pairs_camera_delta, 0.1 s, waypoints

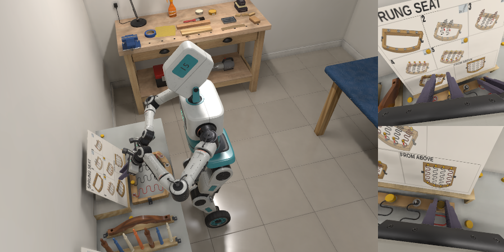R -384 227 1875, -54 66 52, -22 -71 67, 23. L -386 280 1655, -60 56 58, -4 -74 68, 34. Base. Camera 1568, -6 -68 -74

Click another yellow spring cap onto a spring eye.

R: position x=+0 y=+6 z=+7 rotation rx=-0.1 ry=-0.1 rz=-0.4 grip=-12 | L: position x=-1 y=+1 z=+1 rotation rx=+0.2 ry=+0.2 rz=-0.5 | base forward=+0 left=+0 turn_left=+0.0
